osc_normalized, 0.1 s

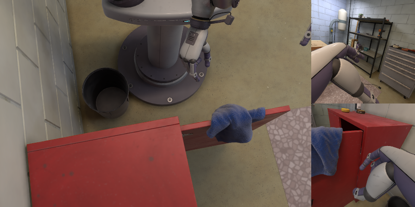R 345 97 816, 38 30 -88, 74 -66 10, 26, tips 17 18 137, 26 85 138, 6 36 98, -11 30 88. L 384 382 1093, 80 -5 -60, -29 -91 -31, 106, tips 17 12 136, 28 -115 137, 6 -116 138, -18 -116 134. Camera 706 -72 1818, -24 1 -97, 3 100 0

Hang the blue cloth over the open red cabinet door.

[-0.001, -0.006, 0.009, -0.008, 0.003, 0.002, 0.50, 0.000, 0.000, 0.000, 0.000, 0.000, 0.000, 0.000, 0.000, 0.000, 0.000, 0.000, 0.000, 0.000, 0.000, 0.000, 0.000, 0.000, 0.000, -1.00, 0.000, 0.000, 0.000, 0.000, 0.000, 0.000, 0.000, 0.000, 0.000, 0.000, 0.000, 0.000]
